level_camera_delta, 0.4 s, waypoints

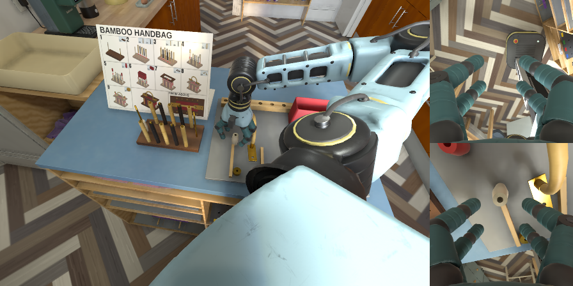R 64 488 382, 0 100 0, 90 0 -44, 47, tips 19 -32 131, 19 32 131, -19 32 131, -19 -32 131. L -402 196 -104, 0 100 0, 63 0 77, 40, tips 19 28 131, 19 -28 131, -19 -28 131, -19 28 131. Base. Head -51 54. Camera 566, 0 81 59, 100 0 0

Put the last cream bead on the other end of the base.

R499523500500499500469t500518500i500483500m500483500r500517500 L500500500500500500501t500499500i500501500m500501500r500499500 B501501500
